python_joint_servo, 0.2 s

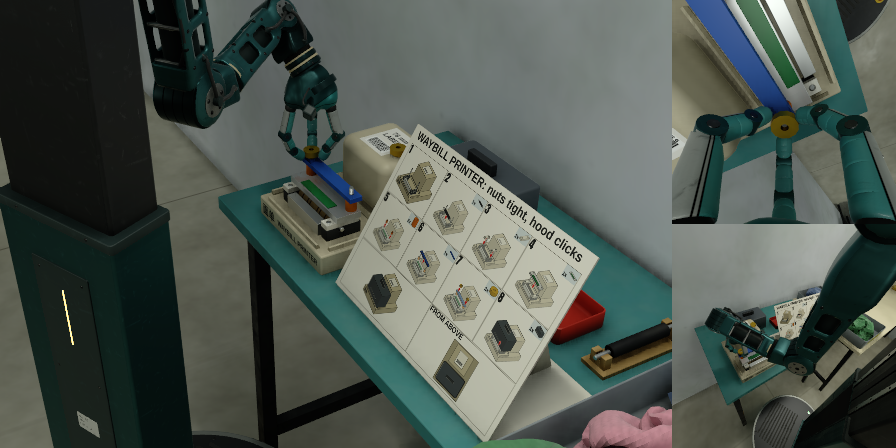R joints -10 0 103 -41 -102 -95, 381 -19 135, 1 0 -100, -10 100 0, 29, tips 0 -23 153, 20 11 153, -19 11 153. Torso joints 828. Base. Camera -843 -955 994, 68 49 -55, 59 -81 0
arm.servo_j([-0.173, -0.003, 1.804, -0.715, -1.786, -1.658])
arm.gripper.move(0.029)
arm.move_thumb(0.000, -0.023, 0.153)
arm.move_index(0.020, 0.011, 0.153)
arm.move_middle(-0.019, 0.011, 0.153)
torso.move(0.828)
base.move(0.000, 0.000, 0.000)

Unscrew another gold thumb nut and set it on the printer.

arm.servo_j([-0.156, 0.064, 1.726, -0.707, -1.972, -1.435])
arm.gripper.move(0.024)
arm.move_thumb(0.000, -0.019, 0.153)
arm.move_index(0.018, 0.010, 0.153)
arm.move_middle(-0.018, 0.010, 0.153)
